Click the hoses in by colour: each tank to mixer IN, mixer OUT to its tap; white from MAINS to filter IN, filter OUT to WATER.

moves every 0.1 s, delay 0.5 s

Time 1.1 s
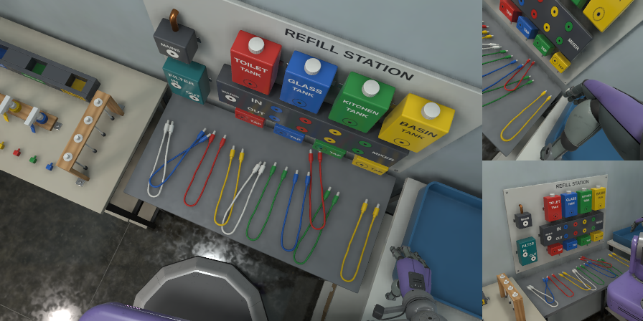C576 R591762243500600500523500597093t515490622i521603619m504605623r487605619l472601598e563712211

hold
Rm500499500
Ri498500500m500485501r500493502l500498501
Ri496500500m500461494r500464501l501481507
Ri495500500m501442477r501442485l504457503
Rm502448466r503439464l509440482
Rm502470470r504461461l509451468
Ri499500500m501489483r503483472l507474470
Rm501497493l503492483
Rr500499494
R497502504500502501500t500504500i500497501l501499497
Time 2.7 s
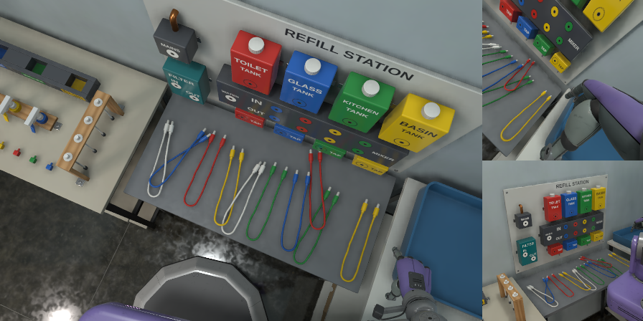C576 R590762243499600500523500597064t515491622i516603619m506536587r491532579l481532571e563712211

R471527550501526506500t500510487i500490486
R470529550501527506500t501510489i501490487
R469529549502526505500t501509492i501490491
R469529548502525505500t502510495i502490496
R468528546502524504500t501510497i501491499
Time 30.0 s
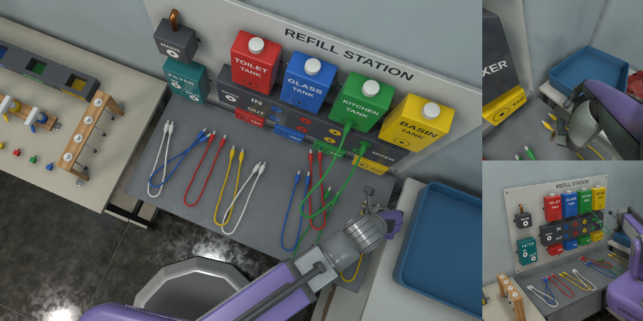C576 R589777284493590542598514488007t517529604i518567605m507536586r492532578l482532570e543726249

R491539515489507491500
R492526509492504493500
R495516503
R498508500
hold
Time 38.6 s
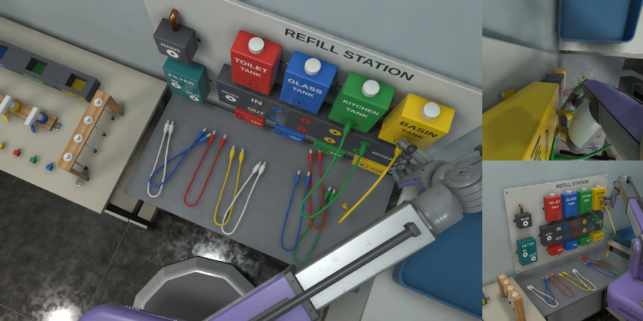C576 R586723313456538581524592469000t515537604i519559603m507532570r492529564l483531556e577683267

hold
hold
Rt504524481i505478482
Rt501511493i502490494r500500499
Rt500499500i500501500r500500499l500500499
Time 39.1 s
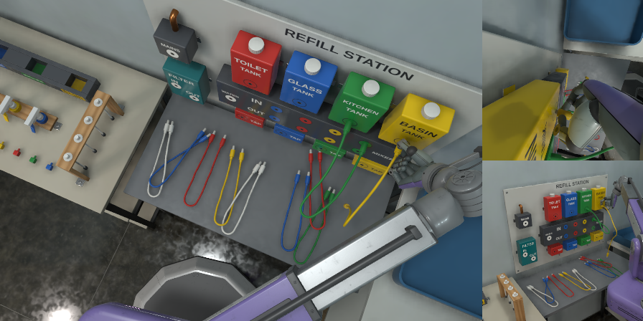C576 R585723313452535580527593476000t517536605i519558603m507532570r492529564l483531556e577685265

Rr499500500l499500500
Rt500499500r499500500l500500501
Rt500499500i499501500r500500501l500500501
Rt501497500i500502500r501500500l501500500
Rt500493499i499506501m500500504r500500503l501500502
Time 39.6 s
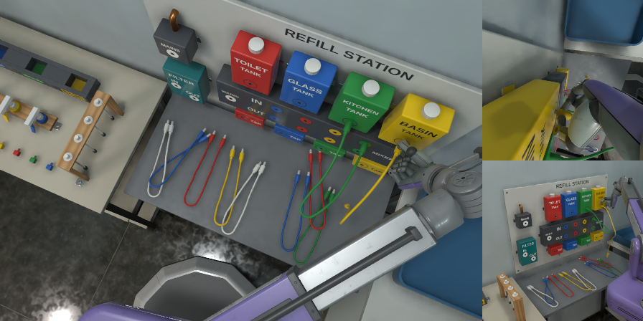C576 R585723313451535580526593475000t517536605i521559603m507532570r492529564l483531556e578685265

Rt500492500i498508502m500501510r500501505l501499506
Rt500496499m500501511r499501506l500500510
R499499499i499502501m499502510l500500506
R499499498501498500500t500502499i500499500m500501503r500501503
R498499496502495500500m500501503r500501503l500501502
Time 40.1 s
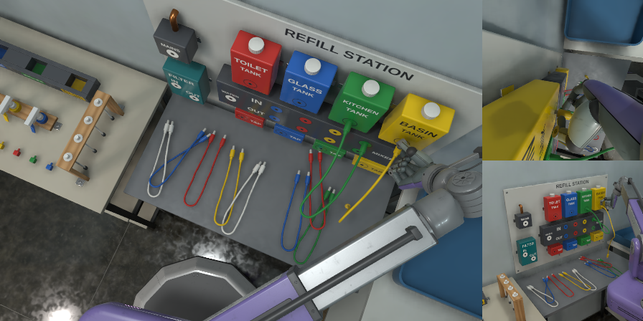C576 R585723313451535580526593475000t517532605i519562603m507533570r492529565l482531557e578685265

R497499493503491499500t500501500m500501503r500501503
R495499490503488499500r499501503l500501502
R495499491503488499500m500501503r499501503l500501502
R496499493503491499500m500501502l500500504
R498499496502495500500m500501502r500500502l500501504
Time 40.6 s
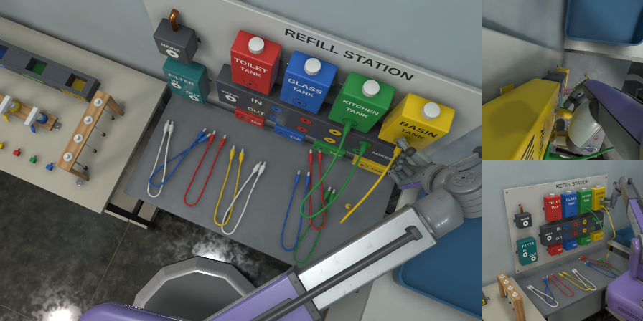C576 R585723312449534579527594477007t517529604i518567605m507534582r492530573l482531564e578685265

R499499498501498500500m500501501
Rl500501502
hold
hold
Rt500503500i500497500
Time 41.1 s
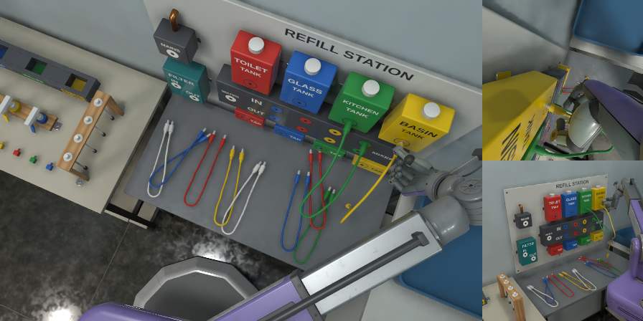C576 R583723308437531571531594486007t517529604i518567605m507535586r491532577l482532569e581686262

Rt500505500i500495500
Ri501495500
Ri501495499
Ri501495499
Rt500501500i500499500
Rt500502500
Rt500503500
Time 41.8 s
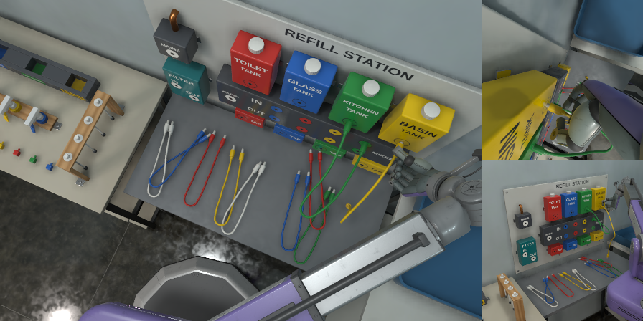C576 R583723308437531571531594487001t517533604i518563605m507536586r491532578l482532570e581686262

Rt500504500i500500499
hold
Rt500503500
Rt500501500
Rt501505495i502491495m500500499r500499498l501500500
Rt502513490i503484490m500498496r500499496l501499496
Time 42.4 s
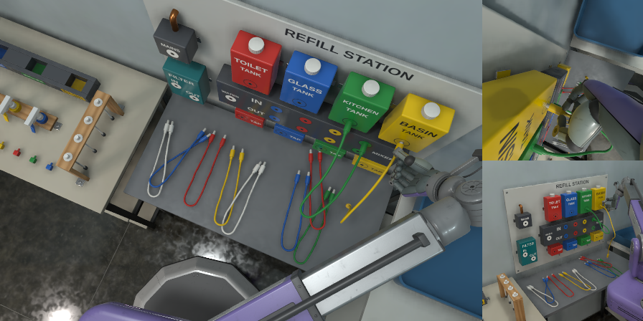C576 R583723308437531571531594487000t517536604i519561605m507536586r491532578l482532570e581686262

Rt502511492i503487493l502499496
R499500501t502513492i502487492m500498496r500499496l502499496
R500500503t501514490i500485490m500498496r500499496l502500496
R501500508t502516489i498484489m500498496r500499496l501499496
R502500510t504518487i502482486m500499496r500499496l501499496
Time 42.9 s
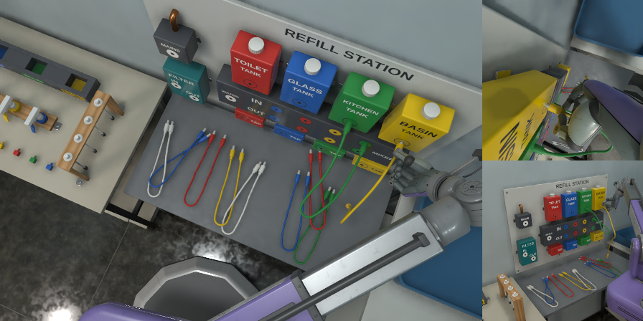C576 R583723308437531571531594487000t517539604i519560604m507536586r491531578l482532570e581686262

R502499511t506520485i504480484m500499496r500499496l500499496
R502499511t507522483i505478482m500499496r500499496
R501498510t508523481i506477481m500499496r500499496l500500498
R500498510i506477480m500499496r500500496l501501498
R500498510m500500497r500500496
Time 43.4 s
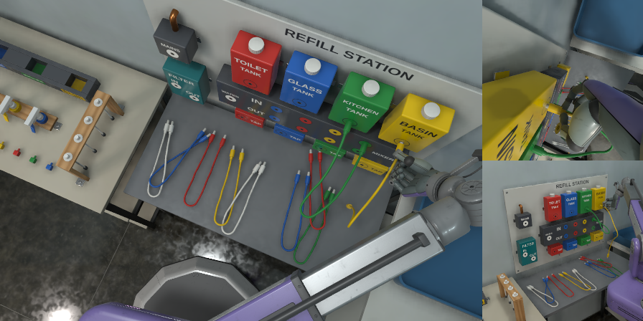C576 R583724309437531571531594486000t515541602i520558603m507533579r491530572l484531562e582687263

hold
R501499510m500501498r500500496
R501500510
R501501510
R501501506m500500498l500500501
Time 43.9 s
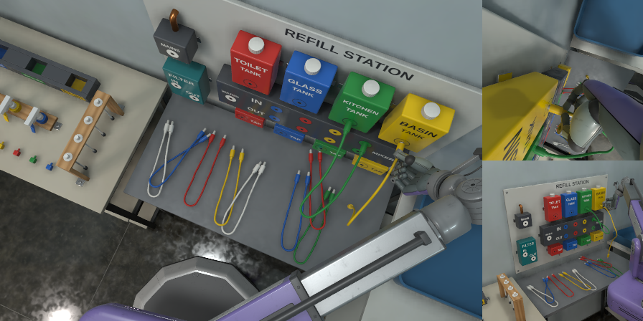C576 R583723309437531571531594486000t513542602i519558603m507531573r492529567l484531558e582687264

R500501505
R500501503
R498500500
R498499499
R498499499
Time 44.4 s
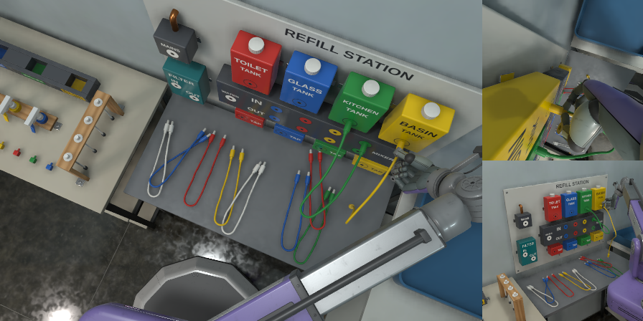C576 R583723310437531571531594486000t514542602i519558603m507532571r492529565l484531556e582687264

hold
hold
hold
Ri506477481
Rt505516488i504484488m500500503r500500502l500500502
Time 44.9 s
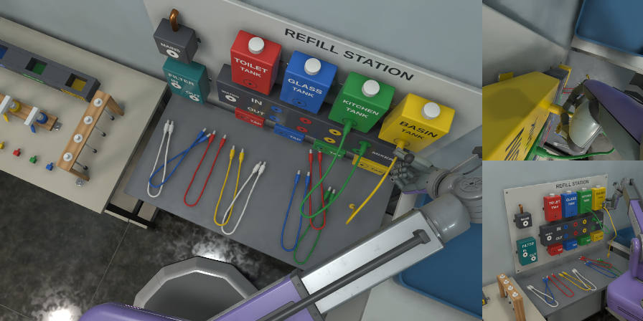C576 R583724310437531571531594486000t515541602i519558602m507532570r492529565l483531556e581687264

Rt503500498i500500498m500501507r500501506l501499507
Rt501486501i498512502m499503514r500500509l499501514
Rt502484501i498515503m500502509r499502510l499502512
Rt501484502i498515503
Rt501493501i499506501m500501503l500501502
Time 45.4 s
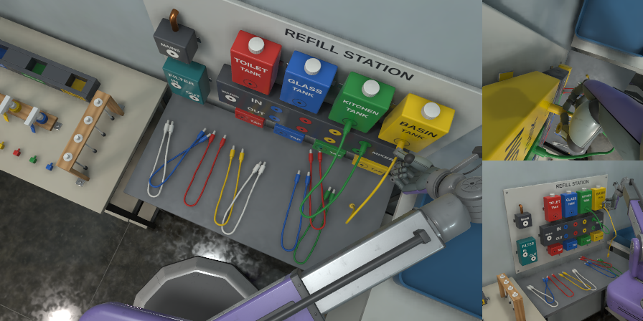C576 R583724310437531571531594487000t515541603i519557603m507532570r492529565l483531556e582687263

Ri500501500m499502505r500501501l500501502
R500499499i500498500
R502498497
R505496493
R509494485
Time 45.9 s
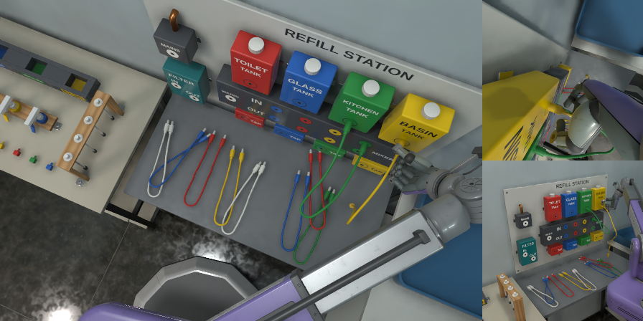C576 R583724310437531571531594487014t517524604i517573605m507534581r491531577l482532569e581687263

R510493479500498499500
R504493474499493497500
R498496473499487495500
R494501471499479492500
R494507469499473490500
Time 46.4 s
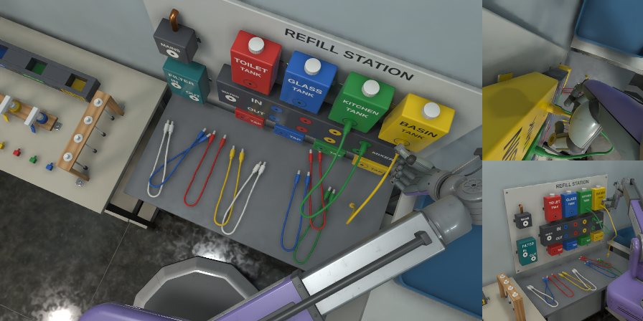C576 R585723308437531571531594487015t517523604i517572605m506536586r491531578l481533570e583686261

R498516465498472485500
R501525463498476480500
R502535464497483473500
R501541466496490468500
R500545469496493466500
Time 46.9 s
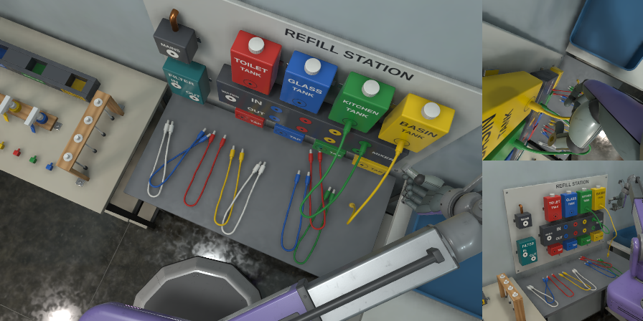C576 R585722294426538556542591494015t517523604i517572605m506536586r491531578l481533571e586684254

R501548471495493465500
R500551474494491466500
R499554478494489468500
R496559484493487472500
R493562490491485476500
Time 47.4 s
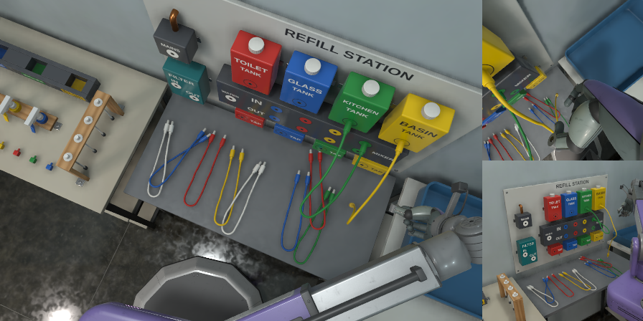C576 R586739276435570530575566507015t517523604i517572605m506536586r491531578l481533571e572692244

R488565495490483481500
R484566497489482484500
R480565501487482486500
R476563503485482487500
R471557508483480487500
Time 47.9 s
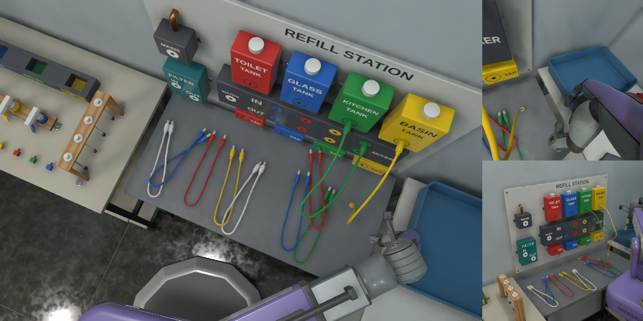C576 R587767264475596512595522520015t517523604i517572605m506536586r491531578l481533571e549717238

R468550513481479486500
R467536522479479485500
R469523530479479484500
R476505539481482483500
R485492547482486482500
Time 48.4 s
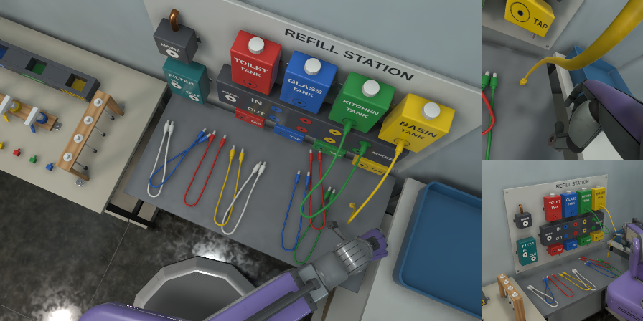C576 R579800262501599486588506547015t517523604i517572605m506536586r491531578l481533571e533744242

R499485549482492482500
R511486546482498482500
R519496536482501481500
R522506525481502479500
R520513510484501481500
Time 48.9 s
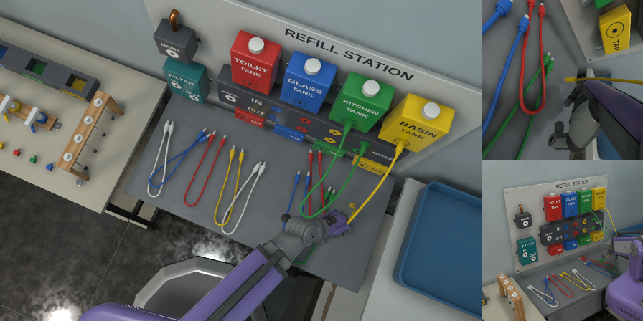C576 R566812276537584459568505573015t517523604i517572605m506536586r491531578l481533571e514757260

R516513500488500484500
R510509494494500490500
R507505494
R504501496499500499500
hold
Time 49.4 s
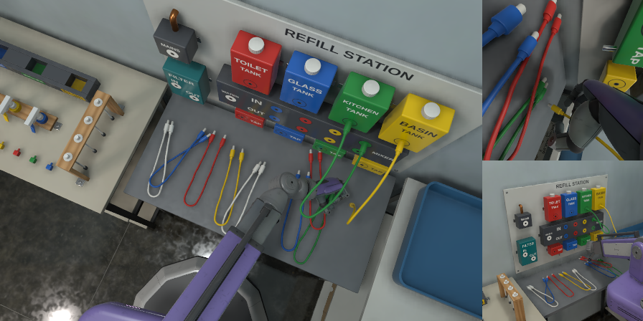C576 R574809293560550438569507572015t517523604i517572605m506536586r491531578l481533571e513770285

hold
R500500499
hold
hold
R504500500499500502500
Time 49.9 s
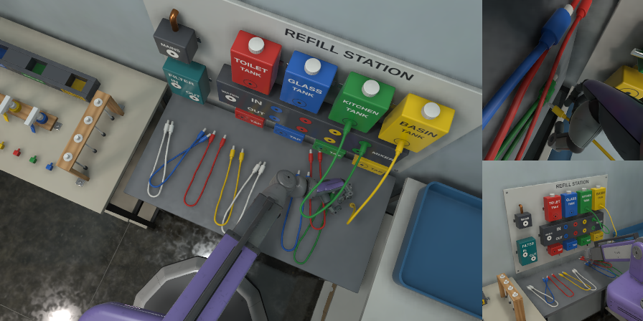C576 R578812292566537435569504572015t517523604i517572605m506536586r491531578l481533571e515776285

R509501500497500503500
R514502497496500504500
R516502494496500503500
R513502494
R507501495
R503500496
hold
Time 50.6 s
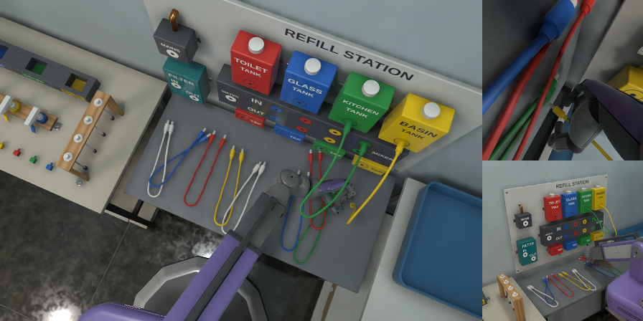C576 R581813291564537433569509572015t517523604i517572605m506536586r491531578l481533571e518776286

hold
hold
Rt500503500i500497500
Rt500505500i500495500
R500500500i501495500
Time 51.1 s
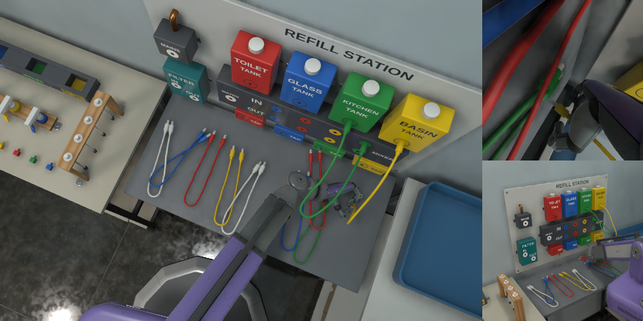C576 R585813289564537432569512572015t517523604i517572605m506536586r491531578l481533571e522776285

Rt500503500i501495500
Rt500502500i501495499
Rt500502500i500495499
Rt500502500i500495499
Rt500503500i500495499
Rt500503500i501495499
Rt500504500i501495499
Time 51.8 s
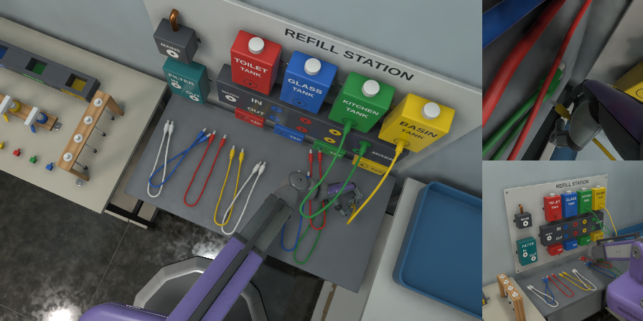C576 R585814289564537432569512572007t517529604i518565605m506536586r491531578l481533571e522777285

Rt501509495i502491494m500500499r500499498l501499499
Rt503519488i504483487m501498496r500499496l501499496
Rt504526481i506477479l502499496
Rt504525483i505479482m500498496r500499496l502500496
R498498501t504527482i506478481m500498496r500499496l502500496
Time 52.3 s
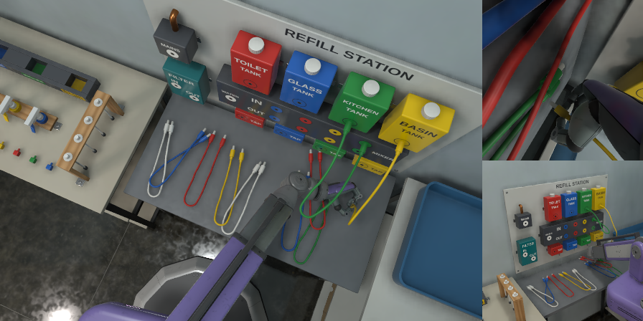C576 R585814289564537432569512572001t517532605i519559604m506536586r491531578l481533571e522777285

R496495503m500499496r500499496l501499496
R491492507502500501500i506477480m500499496r500499496l501499496
R486489509506502503500t504526481i506476479m500499496r500499496l501499496
R481489510513505506500t504526480m500499496r500499496l501500496
R479490509520507510500m500499496r500499496
